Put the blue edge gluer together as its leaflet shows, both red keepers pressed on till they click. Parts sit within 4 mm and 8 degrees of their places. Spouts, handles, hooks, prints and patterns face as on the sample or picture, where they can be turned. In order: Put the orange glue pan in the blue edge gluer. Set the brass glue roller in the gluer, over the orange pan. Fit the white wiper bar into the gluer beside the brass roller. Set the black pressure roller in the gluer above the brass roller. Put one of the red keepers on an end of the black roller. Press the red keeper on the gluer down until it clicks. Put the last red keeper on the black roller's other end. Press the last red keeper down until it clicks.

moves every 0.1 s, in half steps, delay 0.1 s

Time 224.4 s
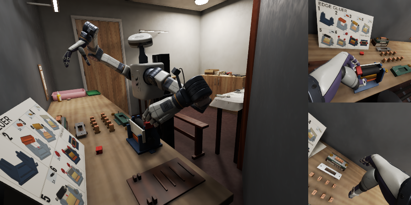C515 R385497478500600500413500451096t515488623i521606624m504606625r487607622l472604602e382478565 L490555393466564569587494549029t515483624i513420626m507456574r490460566l478461559e554556441

L483524492497500508500
L493526494498500505500
L497518499
L500510500
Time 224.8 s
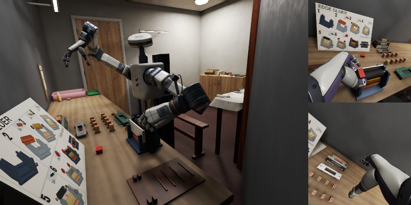C515 R385497478500600500413500451096t515488623i521606624m504606625r487607622l472604602e382478565 L486560391463564567587500549027t515483624i515424625m507456574r490460566l478461559e553558441

hold
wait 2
Lt499495500i500505500
hold
Lt500496500i500504500
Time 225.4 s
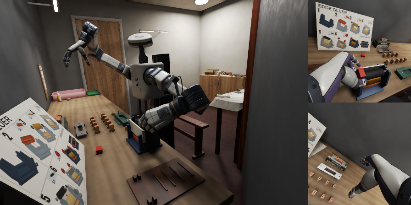C515 R385497478500600500413500451096t515488623i521606624m504606625r487607622l472604602e382478565 L486560392463564567587500549026t515482624i515425625m507456574r490460566l478461559e553558441

Lt500501500i500504500
Lt500501500i500504500
Li500504500
Li500504500
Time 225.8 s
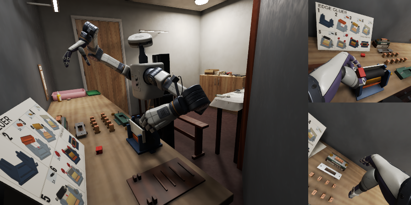C515 R385497478500600500413500451096t515488623i521606624m504606625r487607622l472604602e382478565 L486560392463564567587500549021t515480624i515431625m507456574r490460566l478461559e553559441

Li500504500
Lt500499500i500501500
Lt501493499i501505499m500500499
L501500502t501488498i501510497m500500497r500500497l501500498
Lt501485497i502514496
L500498500m500500497r500500497l501499497
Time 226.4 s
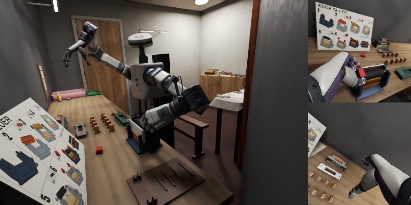C515 R385497478500600500413500451096t515488623i521606624m504606625r487607622l472604602e382478565 L486560392463564567587500549018t515478624i515433625m507456572r490460564l479461558e553559441

L500496500t501486497i502514496m500500497r500500497
Lm500500497r500500497l501500498
Lm500500497r500500497l500500498
Lt502486497m500500497r500500497l500500498
hold
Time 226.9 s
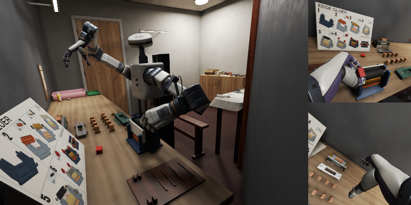C515 R385498478500600500413500451096t515488623i521606624m504606625r487607622l472604602e382478565 L486560392463564567587500549017t514478624i515434625m507456568r490460560l479460555e553559441

Lm500500497r500499498l500499498
Lt502489498i502511497
L500498500t501496499i501504499m500500501r500500501l501500500
Lt500501500i500499500r500501501l500501501
Lt500503500i500497500
L502494499t500505500i500495500
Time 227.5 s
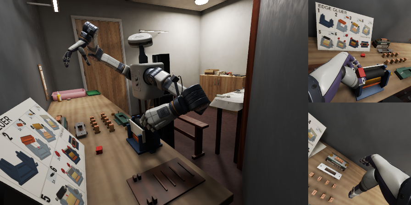C515 R385497478500600500413500451096t515488623i521606624m504606625r487607622l472604602e382478565 L486560392463564567587500549020t514480624i515432625m507456566r490461559l478460553e553558441

L504480494t501505500i500492500m500500502r500500503l500500503
L506466489t501502500i500494500m500500506l501500504e501474487
L507460486r500500503
L506466489t500499500m499500505r500500502l501501502
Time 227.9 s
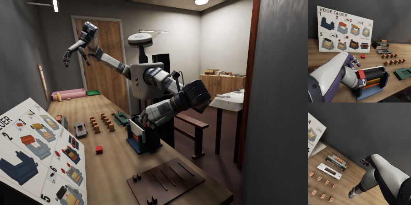C515 R385498478500600500413500451096t515488623i521606624m504606625r487607622l472604602e382478565 L487555390463564567587500549028t515483624i515425625m507457570r490461562l479461557e553556440

L505474491t500499500r500500502l500500502
L502482495r500500502l500500502
L502492499
Lr500499501
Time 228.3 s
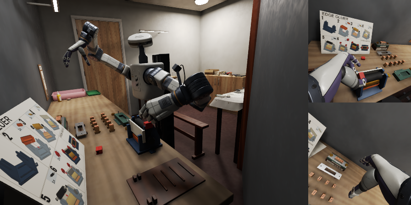C515 R385498478500600500413500451096t515488623i521606624m504606625r487607622l472604602e382478565 L488550389463564567587500549027t515482624i515424625m506457574r490461565l479461559e552553437

L500500500r500499501
hold
hold
B500498504
B500490516
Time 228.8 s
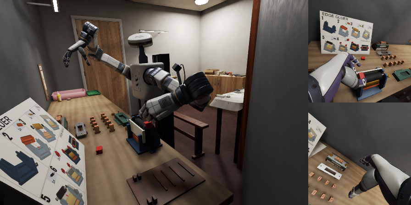C515 R385498478500600500413500451096t515488623i521606624m504606625r487607622l472604602e382478565 L489550389463564567587500549027t515482624i515424625m506457574r491460565l479461559e552552438

B500480533
B499469550
B498462561
B496458567
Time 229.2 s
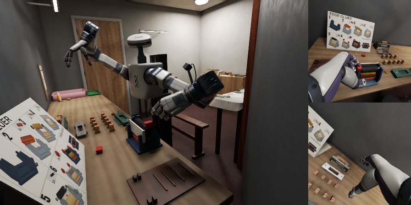C515 R391498475500600500420500440096t515488623i521606624m504606625r487607622l472604602e377478561 L505550400454564561580500560027t515482624i515424625m506457574r491460565l479461559e562553457

B494459568
B493463562
B493469552
B494478537
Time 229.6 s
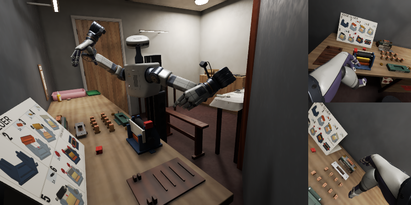C515 R401497475500600500432500426096t515488623i521606624m504606625r487607622l472604602e372478556 L527550421444564552568500574027t515482624i515424625m506457574r491460565l479461559e572553487

B496489520
hold
hold
hold
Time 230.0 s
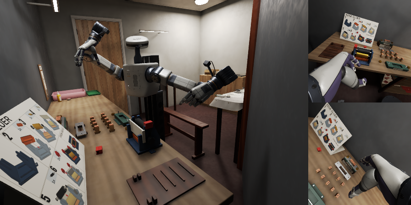C515 R404497475500600500435500424096t515488623i521606624m504606625r487607622l472604602e371478555 L531550426442564550565500576027t515482624i515424625m506457574r491460565l479461559e574553494

hold
hold
hold
hold
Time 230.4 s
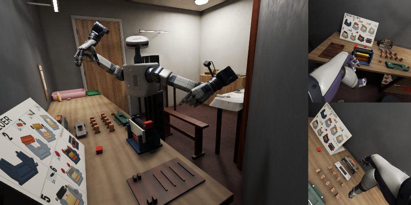C515 R403497475500600500435500424096t515488623i521606624m504606625r487607622l472604602e371478555 L531550426442564550565500576027t515482624i515424625m506457574r491460565l479461559e574553493

L499502498t500501500i500498500
L489502496499496498500t500506500i500494500
L475502493497492497500
L451504487496486495500t500504500
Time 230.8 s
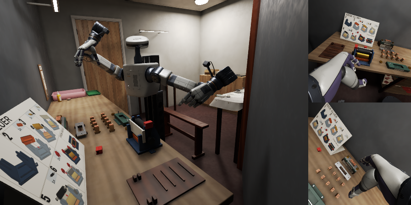C515 R403498474500600500435500424096t515488623i521606624m504606625r487607622l472604602e371478555 L530551425442565549564500577032t515486624i515420625m506457574r491460565l479461559e574553493

L428508479495478493500i500499500
L407510473493472490500
L393512470493468488500
L388512468492466486500e504482494
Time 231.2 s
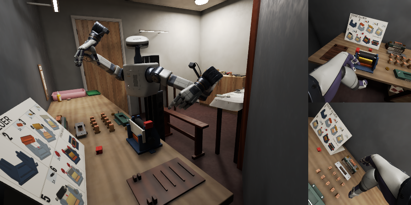C515 R403497474500600500435500424096t515488623i521606624m504606625r487607622l472604602e371478555 L511553419439571535549499587035t515488624i515418625m506456574r491460565l479461559e574554494

L388512468493466488500e504466483
L385512467494464487500e501450471
L385514467494464487500e494432457
L385514467495466485500e483414442
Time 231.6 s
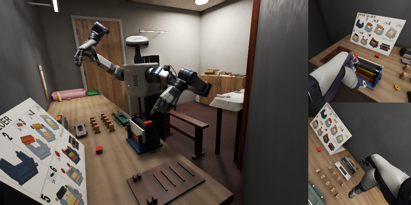C515 R403497474500600500435500424096t515488623i521606624m504606625r487607622l472604602e371478555 L491555413439577519529499596035t515488624i515418625m506456574r491460565l479461559e574548491

L387516466496466486500
L387518466496466486500
L390528467498466486500
L392538467500466485500e394372413
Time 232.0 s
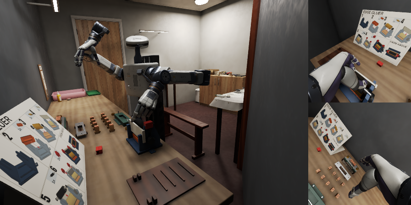C515 R404497474500600500435500424096t515488623i521606624m504606625r487607622l472604602e371478555 L466560405446584503504499600035t515488624i515418625m506456574r491460565l479461559e564521473

L394548468500468485500e371390419
L395556470501470487500e351410428
L401554469500470489500e335416443
L412552473500472489500e340440459
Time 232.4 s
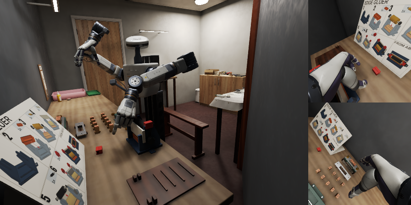C515 R403498474500600500435500424096t515488623i521606624m504606625r487607622l472604602e371478555 L447570399454589494485499599035t515488624i515418625m506456574r491460565l479461559e543505461

L424544476500476491500e359470472
L445532485501482493500e401494482
L466518491500488496500
L485508496
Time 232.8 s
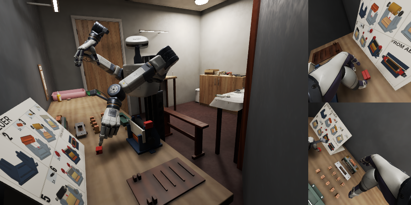C515 R403498474500600500435500424096t515488623i521606624m504606625r487607622l472604602e371478555 L433578395461591488470500595035t515488624i515418625m506456574r491460565l479461559e512497454

hold
hold
hold
L502514499t500495500i500505500
L502530499
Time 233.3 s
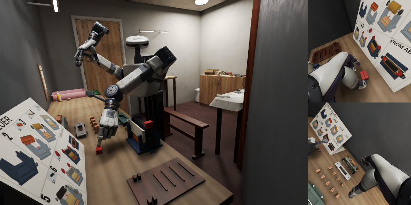C515 R403498474500600500435500424096t515488623i521606624m504606625r487607622l472604602e371478555 L432579394461591487469500595035t515488624i515419625m506456574r491460565l479461559e511498454

L502542499503500501500t500495500i500505500
L500542500t500496500i500505500
L502534499t500496500i500505500
L500522500t500496500i500505500
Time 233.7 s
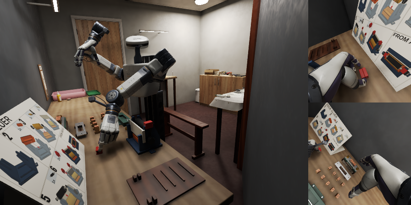C515 R403498474500600500435500424096t515488623i521606624m504606625r487607622l472604602e371478555 L433587394461591488469499595026t515482624i515425625m506457574r491460565l479461559e509501452

L500510500t500496500i500505500
Lt500496500i500505500
Lt500496500i500505500
Lt500496500i500505500
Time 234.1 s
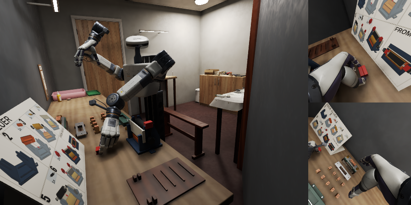C515 R403497474500600500435500424096t515488623i521606624m504606625r487607622l472604602e371478555 L433589394461591488469499595019t515477624i515431626m506457574r491460565l479461559e509502452

Lt500496499i500504499
Lt501491498i501509498m500500497r499500498l500500498
Lt501486497i502514496r500500497
Lm500500497r500500497l501500497
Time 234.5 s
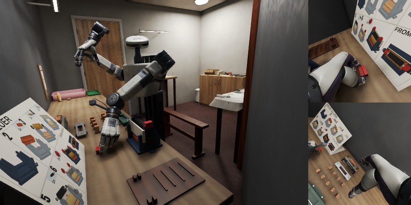C515 R403497474500600500435500424096t515488623i521606624m504606625r487607622l472604602e371478555 L433589394461591488469499595017t515476624i515432625m506456572r490460564l479461558e509502452

Lt501485497i502515496m500500497r500500497
L500496500m500500497r500500497l501499498
L500490500m500500497r500500497l500500498
L503480501501504497500
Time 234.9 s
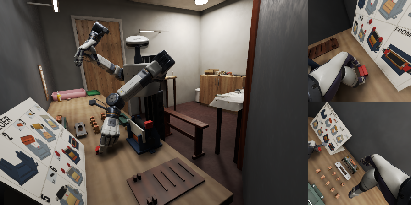C515 R403498474500600500435500424096t515488623i521606624m504606625r487607622l472604602e371478555 L433588394461591488469499595016t515476624i516432625m506456568r490460560l479460555e509502452

L506470504501508493500m500500497r500499497l500500498
L510464509503514488500
L516462512504518483500i501514496m500500497l500499498
L520466515506524478500
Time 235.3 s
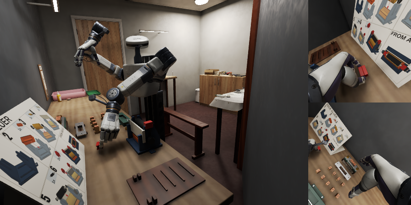C515 R403498474500600500435500424096t515488623i521606624m504606625r487607622l472604602e371478555 L435582396466594492476500597016t515476624i516432625m506456565r491459558l479460553e511498453

L522468516504528474500m500499498r499499499l500499498
L524470516503528472500
L525470517502528471500
L524470520501528471500r500499499l500499500
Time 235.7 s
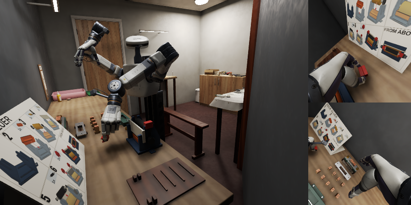C515 R403498474500600500435500424096t515488623i521606624m504606625r487607622l472604602e371478555 L440576399482598499494500600017t515476624i515432625m506455563r490458557l478459551e515493456

L522470521499530472500
L522472521499530472500
L522472521497530473500
L524472520495528474500
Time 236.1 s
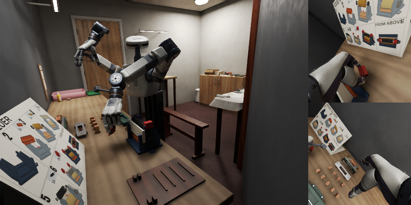C515 R403497474500600500435500424096t515488623i521606624m504606625r487607622l472604602e371478555 L445570403502600500515500599017t515476624i515432625m506455563r490458556l478458551e518488459

L525472522494528472500
L525472522492528473500
L523472523491528474500
L523472523491528474500
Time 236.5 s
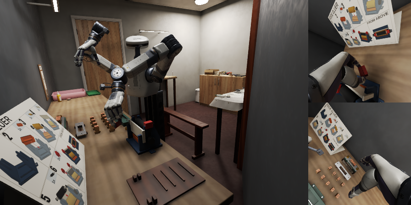C515 R403498474500600500435500424096t515488623i521606624m504606625r487607622l472604602e371478555 L452563408522597491537500593017t515476624i515432625m506455563r490458556l478458551e522482463

L525472522489530474500
L525472522488530477500
L526472524486528478500
L526474524486528478500
